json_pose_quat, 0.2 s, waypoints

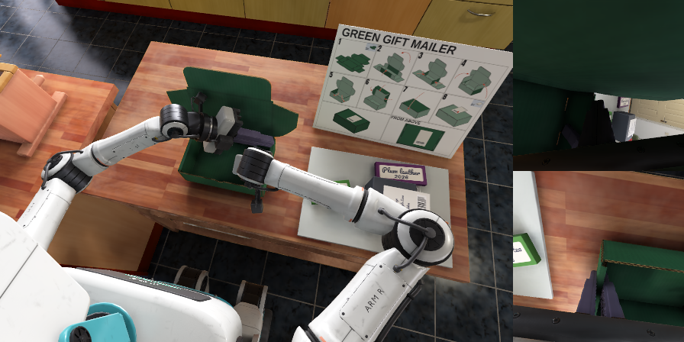R 479 -123 885, 34 0 -94, 1 100 0, 8. L 545 -112 950, 28 -77 -58, 33 -49 81, 0. Base. Camera 190 -198 1614, 36 13 -92, 23 -97 -5
{"right": {"position": [0.479, -0.123, 0.885], "rotation": [0.173, 0.005, 0.985, 0.000], "gripper": 0.008}, "left": {"position": [0.545, -0.112, 0.950], "rotation": [0.459, 0.861, 0.215, 0.047], "gripper": 0.000}, "base": [0.000, 0.000, 0.000]}

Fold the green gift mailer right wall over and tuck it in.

{"right": {"position": [0.479, -0.123, 0.877], "rotation": [0.174, 0.006, 0.985, 0.002], "gripper": 0.007}, "left": {"position": [0.548, -0.114, 0.938], "gripper": 0.005}}
